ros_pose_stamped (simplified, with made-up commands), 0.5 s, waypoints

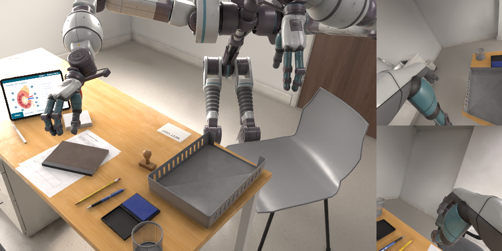R 768 -686 202, 57 3 -82, 74 -45 50, 50, tips 22 23 153, 30 93 154, 6 94 154. L 741 -20 388, 0 0 -100, -100 0 0, 119, tips 22 14 152, 30 -130 154, 6 -130 154. Camera 1659 -387 839, -82 8 -57, 6 100 4
right_pose: {position: {x: 0.7675, y: -0.6859, z: 0.2020}, orientation: {x: 0.809, y: 0.506, z: 0.263, w: 0.145}}
right_gripper: {position: 0.0503}
right_thumb: {thumb_x: 0.0215, thumb_y: 0.0226, thumb_z: 0.1528}
right_index: {index_x: 0.0297, index_y: 0.0930, index_z: 0.1544}
right_middle: {middle_x: 0.0059, middle_y: 0.0935, middle_z: 0.1543}
left_pose: {position: {x: 0.7410, y: -0.0201, z: 0.3880}, orientation: {x: 0.707, y: -0.707, z: 0.000, w: 0.000}}
left_gripper: {position: 0.1190}
left_thumb: {thumb_x: 0.0215, thumb_y: 0.0135, thumb_z: 0.1519}
left_index: {index_x: 0.0299, index_y: -0.1296, index_z: 0.1536}
left_middle: {middle_x: 0.0058, middle_y: -0.1302, middle_z: 0.1545}

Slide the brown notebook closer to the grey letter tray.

right_pose: {position: {x: 0.7780, y: -0.6829, z: 0.1450}, orientation: {x: 0.857, y: 0.443, z: 0.250, w: 0.085}}
right_gripper: {position: 0.0509}
right_thumb: {thumb_x: 0.0216, thumb_y: 0.0225, thumb_z: 0.1528}
right_middle: {middle_x: 0.0059, middle_y: 0.0932, middle_z: 0.1545}
left_pose: {position: {x: 0.7411, y: -0.0198, z: 0.3879}, orientation: {x: 0.708, y: -0.707, z: 0.000, w: 0.000}}
